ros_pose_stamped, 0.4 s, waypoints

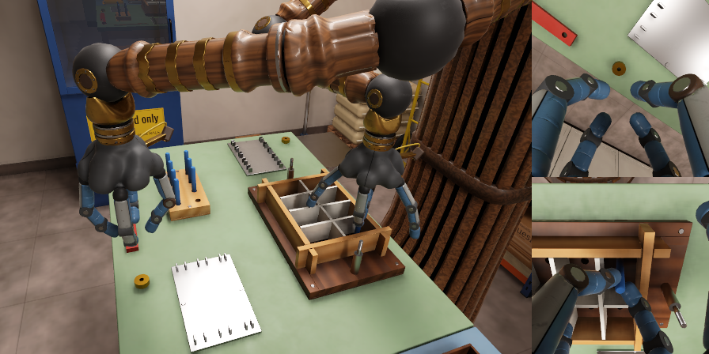R 367 160 946, 0 0 -100, 70 71 0, 5, tips 0 -12 178, 115 0 177, 0 13 178, -116 0 177. L 842 126 1007, -1 0 -100, -99 13 1, 41, tips 0 30 179, 31 0 179, 0 -30 179, -31 0 179. Base. Camera 829 722 1475, -32 -78 -53, -94 35 5
right_pose: {position: {x: 0.3668, y: 0.1605, z: 0.9455}, orientation: {x: 0.381, y: 0.925, z: -0.002, w: 0.001}}
right_gripper: {position: 0.0054}
right_thumb: {thumb_x: 0.0000, thumb_y: -0.0125, thumb_z: 0.1780}
right_index: {index_x: 0.1153, index_y: 0.0005, index_z: 0.1766}
right_middle: {middle_x: 0.0001, middle_y: 0.0125, middle_z: 0.1783}
right_ring: {ring_x: -0.1156, ring_y: -0.0004, ring_z: 0.1772}
left_pose: {position: {x: 0.8416, y: 0.1261, z: 1.0069}, orientation: {x: 0.661, y: -0.751, z: -0.003, w: 0.003}}
left_gripper: {position: 0.0414}
left_thumb: {thumb_x: 0.0000, thumb_y: 0.0305, thumb_z: 0.1791}
left_index: {index_x: 0.0307, index_y: 0.0000, index_z: 0.1790}
left_middle: {middle_x: 0.0000, middle_y: -0.0305, middle_z: 0.1788}
left_ring: {ring_x: -0.0308, ring_y: 0.0002, ring_z: 0.1787}
base: {forward: 0.0000, left: 0.0000, turn_left: 0.000}

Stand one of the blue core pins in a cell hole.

right_pose: {position: {x: 0.3664, y: 0.1604, z: 0.9484}, orientation: {x: 0.381, y: 0.925, z: -0.002, w: 0.001}}
right_gripper: {position: 0.0116}
right_thumb: {thumb_x: 0.0000, thumb_y: -0.0162, thumb_z: 0.1775}
right_middle: {middle_x: 0.0001, middle_y: 0.0164, middle_z: 0.1779}
right_ring: {ring_x: -0.1160, ring_y: -0.0004, ring_z: 0.1769}
left_pose: {position: {x: 0.8417, y: 0.1260, z: 1.0068}, orientation: {x: 0.661, y: -0.751, z: -0.003, w: 0.003}}
left_gripper: {position: 0.0413}
left_index: {index_x: 0.0311, index_y: 0.0000, index_z: 0.1791}
left_middle: {middle_x: 0.0000, middle_y: -0.0306, middle_z: 0.1793}
left_ring: {ring_x: -0.0303, ring_y: 0.0002, ring_z: 0.1790}
